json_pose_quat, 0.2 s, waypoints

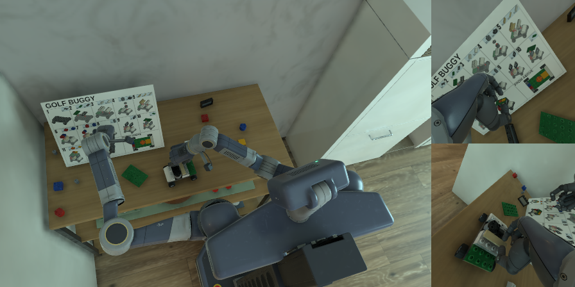R 418 257 58, 16 -2 -99, -3 100 -3, 4, tips 18 33 107, 18 59 108, 7 45 62, -10 42 56, -22 42 51. L 523 501 151, 0 0 -100, -99 12 0, 11, tips 17 -29 107, 18 -65 108, 6 -43 74, -10 -40 66, -22 -39 59. Base. Camera -117 363 1268, 43 -20 -88, -28 -96 9
{"right": {"position": [0.418, 0.257, 0.058], "rotation": [0.079, -0.014, 0.997, -0.014], "gripper": 0.004, "thumb": [0.018, 0.033, 0.107], "index": [0.018, 0.059, 0.108], "middle": [0.007, 0.045, 0.062], "ring": [-0.010, 0.042, 0.056], "little": [-0.022, 0.042, 0.051]}, "left": {"position": [0.523, 0.501, 0.151], "rotation": [0.001, 0.665, -0.747, 0.001], "gripper": 0.011, "thumb": [0.017, -0.029, 0.107], "index": [0.018, -0.065, 0.108], "middle": [0.006, -0.043, 0.074], "ring": [-0.010, -0.040, 0.066], "little": [-0.022, -0.039, 0.059]}, "base": [0.000, 0.000, 0.000]}

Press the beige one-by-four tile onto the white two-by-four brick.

{"right": {"position": [0.417, 0.258, 0.056], "rotation": [0.078, -0.012, 0.997, -0.013], "gripper": 0.000, "thumb": [0.019, 0.046, 0.100], "index": [0.020, 0.047, 0.101], "middle": [0.007, 0.044, 0.063], "ring": [-0.010, 0.043, 0.056]}, "left": {"middle": [0.006, -0.044, 0.075], "ring": [-0.010, -0.040, 0.065], "little": [-0.021, -0.039, 0.059]}, "base": [0.000, 0.000, 0.001]}
